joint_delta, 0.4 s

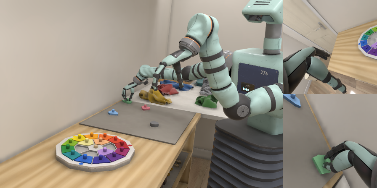R joints -12 65 36 49 104 -66 -22, 252 -798 31, -1 0 -100, 92 -39 -1, 6, tips 13 30 104, 20 49 105, 5 49 105. L joints 78 -10 10 89 54 -162 81, 575 52 327, 0 0 -100, -100 0 0, 81, tips 13 10 103, 18 -89 104, 3 -89 105. Torso joints 234. Base. Camera 1074 733 504, -50 -83 -24, -87 50 8

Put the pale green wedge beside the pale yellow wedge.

R450529532550521471557494t501512496i499493498m500495497 B500500500
